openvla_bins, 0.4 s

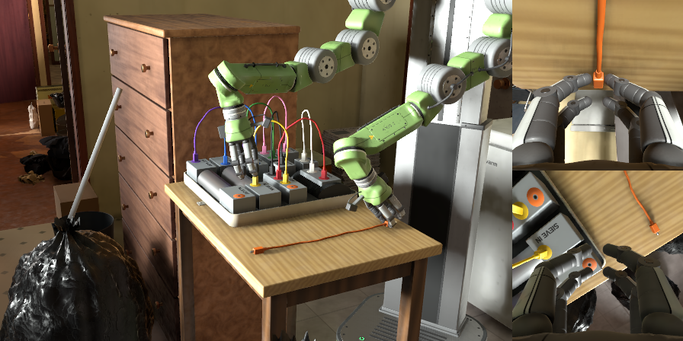R -20 2 1514, 22 94 27, -14 31 -94, 14, tips 19 -15 146, 18 15 146, -18 15 147, -18 -15 147. L 374 129 1563, 54 69 48, -41 -29 87, 15, tips 18 16 146, 18 -16 146, -18 -16 146, -18 16 147. Base. Camera 636, 0 -95 -31

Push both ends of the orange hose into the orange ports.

129 129 126 128 128 128 28 128 128 128 128 128 128 128 128 128 128 128 128 130 128 129 128 128 128 0 128 124 127 128 135 126 128 135 126 128 121 126 128 128 128
